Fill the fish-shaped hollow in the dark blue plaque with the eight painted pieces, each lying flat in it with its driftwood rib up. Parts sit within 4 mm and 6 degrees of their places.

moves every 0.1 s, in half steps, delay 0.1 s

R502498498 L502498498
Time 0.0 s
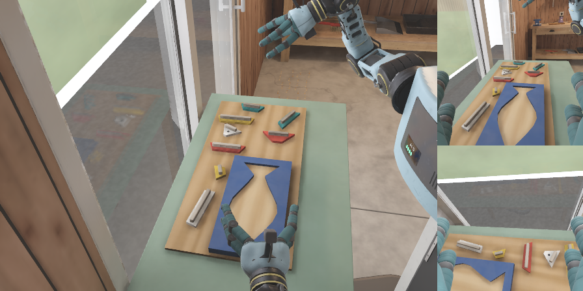C541 R526617490414551495505517598112t519434631i519566631m481566631r481434631e608651521 L512648366498507600600508501112t519566631i519434631m481434631r481566631e581679315

B498505499
B492516498
L506500495 B485531497
B481540496
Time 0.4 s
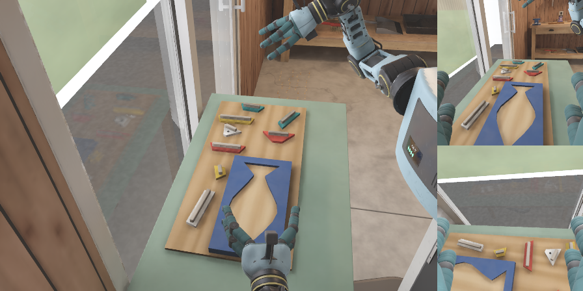C541 R529618486414551495505518598112t519434631i519566631m481566631r481434631e612650515 L515648362499508600600508501112t519566631i519434631m481434631r481566631e585679309

B480542495
R504498496 B483535496
B490522497
hold
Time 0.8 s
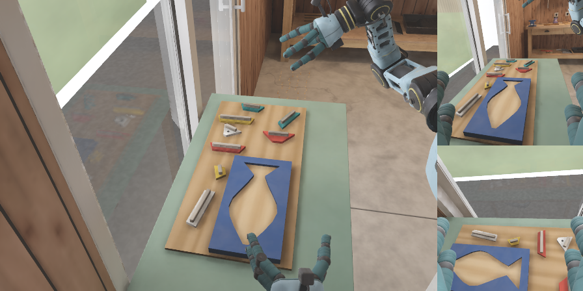C541 R541616470414551497506516598112t519434631i519566631m481566631r481434631e622650502 L525648346500506600600508500112t519566631i519434631m481434631r481566631e592679296

hold
hold
hold
hold
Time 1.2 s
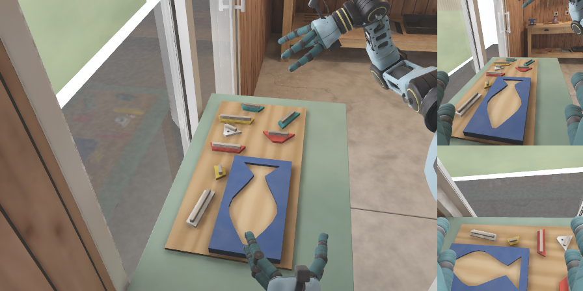C541 R539617473414551497506517598112t519434631i519566631m481566631r481434631e622651502 L523648349500507600600508500112t519566631i519434631m481434631r481566631e591679297

hold
hold
hold
hold
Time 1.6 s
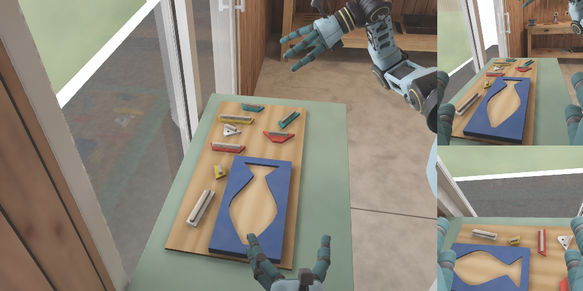C541 R539617472414551497506517598112t519434631i519566631m481566631r481434631e622651502 L523648348500507600600508500112t519566631i519434631m481434631r481566631e592679296

hold
hold
hold
hold
R502500502t500506500i500494500m500494500r500506500
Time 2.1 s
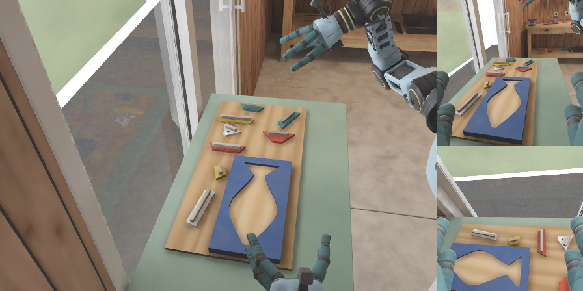C541 R539617472414551497506517598112t519434631i519566631m481566631r481434631e622651502 L524648348500507600600508500112t519566631i519434631m481434631r481566631e592679296

R502504504502500498500t500512500i500488500m500488500r500512500
R503516512502502496500t500512500
R502530520503502494500t500511500i500489500m500489500r500511500
R503546528503502490500t500511500i500489500m500489500r500511500
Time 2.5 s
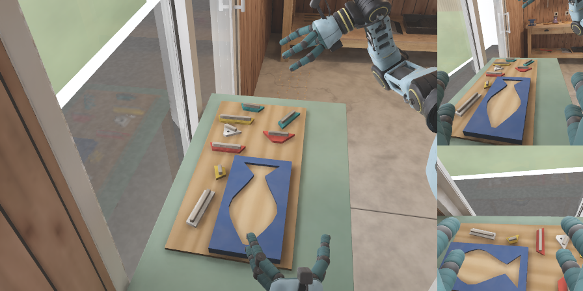C541 R539619474415552498507516598091t519447631i519554631m481554631r481446631e623652501 L524648348500507600600508500112t519566631i519434631m481434631r481566631e592679296

R502562536505504487500t500511500i500489500m500489500r500511500
R502578538505504487500t500511500i500489500m500489500r500511500
R502590540507504487500t500511500i500490500m500490500r500511500
R502602540507504487500t500511500i500489500m500489500r500511500
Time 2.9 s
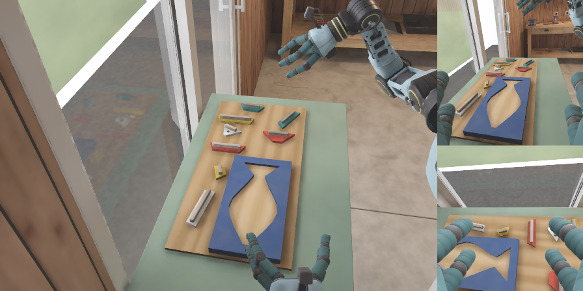C541 R539631480419558500510513599066t519460631i519542632m481542632r481458632e628659498 L524648348500507600600508500112t519566631i519434631m481434631r481566631e592679296

R502612540507504487500t500511500i500489500m500489500r500511500
R502620540505506487500t500512500i500489500m500489500r500511500e562544458
R504624540505506487500t500505499i500488499m500488499r500512499
R504628542505506485500t500506499i500495499m500495499r500505499
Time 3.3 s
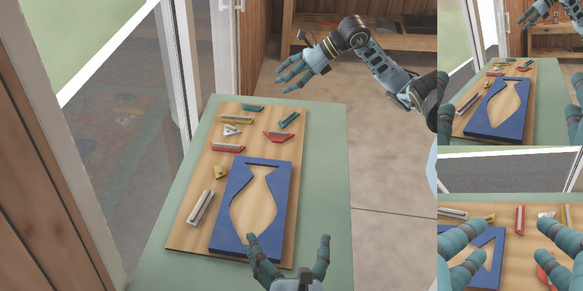C541 R539649487423563504513510599041t519473631i519530632m481530632r481470632e637667491 L524648348500507600600508500112t519566631i519434631m481434631r481566631e592679296

R504630542505504485500t500503500i500494500m500494500r500506500
R504630540505504485500t500506499i500492498m500492498r500508498
R504626540505504487500t500501500i500497500m500497500r500503500
R504622540505506487500
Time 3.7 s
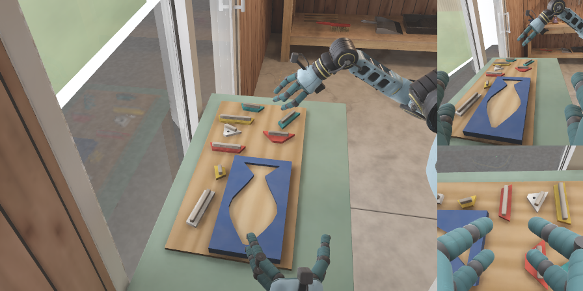C541 R539670494428569507515506599029t519478630i519522630m481522630r481478630e645671485 L524648348500507600600508500112t519566631i519434631m481434631r481566631e592679296

R502616542505506487500r500498501
R502606540505506487500
R502596540505506487500
R502582538505506489500
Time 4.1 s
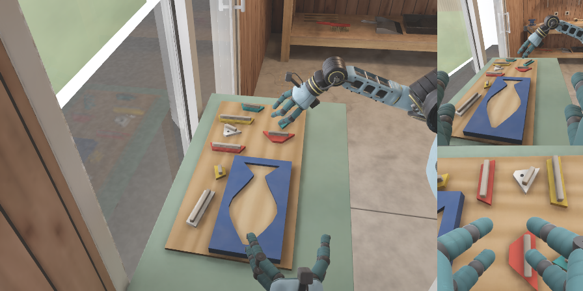C541 R539688500433574510519503598031t519476631i519524631m481524631r481476631e648672483 L524648348500507600600508500112t519566631i519434631m481434631r481566631e592679296

R501570532505504489500
R502552522
R503534514502502496500
R503518506502502498500
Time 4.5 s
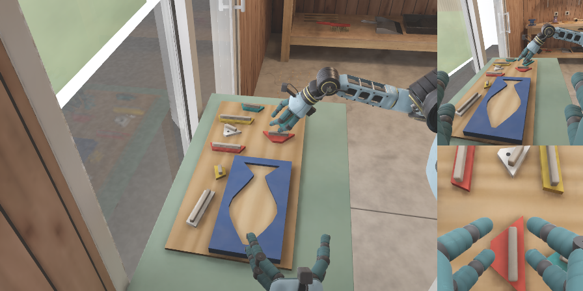C541 R539698505437576513520500598031t519476631i519524631m481524631r481476631e648672483 L524648348500507600600508500112t519566631i519434631m481434631r481566631e592679296

hold
hold
hold
hold
hold
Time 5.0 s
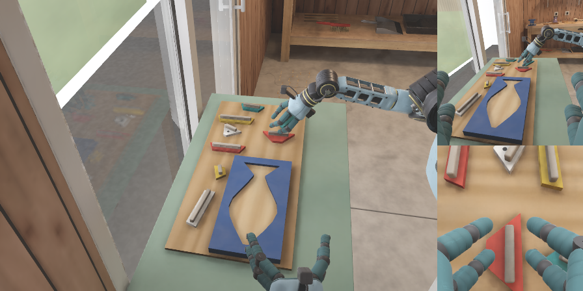C541 R539699505437577514521500598031t519476631i519524631m481524631r481476631e647672483 L524648348500507600600508500112t519566631i519434631m481434631r481566631e592679296

hold
R504496498
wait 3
R498510500t500504500i500495500m500495500r500505500
R492522501
